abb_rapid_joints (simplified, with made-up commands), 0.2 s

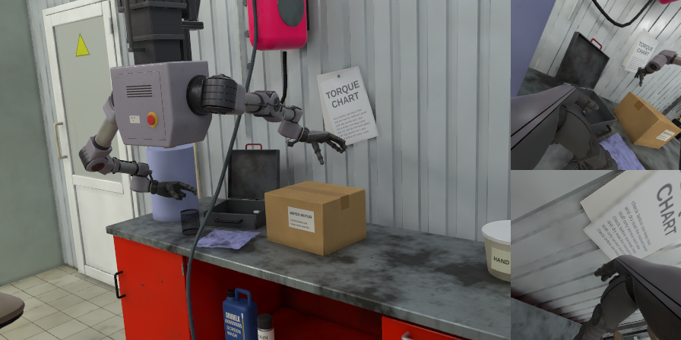R joints 75 -15 7 112 63 -130, 760 -165 302, 7 -60 -79, 90 -31 32, 96, tips 15 -12 123, 26 105 124, 5 106 125, -16 106 122, -40 102 103. L joints -9 49 78 133 -61 -25, 390 363 166, -5 -94 -33, -100 6 -2, 88, tips 15 6 125, 25 -96 127, 5 -99 125, -11 -40 66, -27 -37 60. Torso joints 651. Base. Camera -1123 -1322 680, 75 63 -19, 63 -77 -7
T_ROB_R: MoveAbsJ [75.2,-15.3,6.8,111.9,63.0,-130.4], v10, fine, tool0;
T_ROB_R: g_MoveTo 96.0;
T_ROB_R: Set_thumb [15.0,-12.1,123.1];
T_ROB_R: Set_index [25.9,105.4,124.4];
T_ROB_R: Set_middle [5.0,106.3,125.3];
T_ROB_R: Set_ring [-16.1,106.2,121.7];
T_ROB_R: Set_little [-39.7,102.0,103.2];
T_ROB_L: MoveAbsJ [-9.4,48.5,77.8,133.3,-61.2,-24.9], v10, fine, tool0;
T_ROB_L: g_MoveTo 88.3;
T_ROB_L: Set_thumb [15.1,5.6,124.8];
T_ROB_L: Set_index [24.9,-96.0,127.2];
T_ROB_L: Set_middle [5.0,-99.4,125.3];
T_ROB_L: Set_ring [-11.3,-39.7,66.4];
T_ROB_L: Set_little [-27.0,-37.4,59.5];
Set_torso [651.4];
Set_base [0.0,0.0,0.0];

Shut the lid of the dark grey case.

T_ROB_R: MoveAbsJ [75.2,-15.2,6.7,111.9,63.0,-130.3], v10, fine, tool0;
T_ROB_L: MoveAbsJ [-7.7,48.0,83.9,125.6,-54.0,-21.2], v200, fine, tool0;
T_ROB_L: g_MoveTo 72.7;
T_ROB_L: Set_thumb [15.1,-4.4,123.8];
T_ROB_L: Set_index [25.1,-92.4,125.8];
T_ROB_L: Set_middle [5.0,-88.4,125.3];
T_ROB_L: Set_ring [-11.4,-39.7,66.3];
T_ROB_L: Set_little [-26.7,-37.4,59.4];
Set_base [-0.1,0.0,0.0];
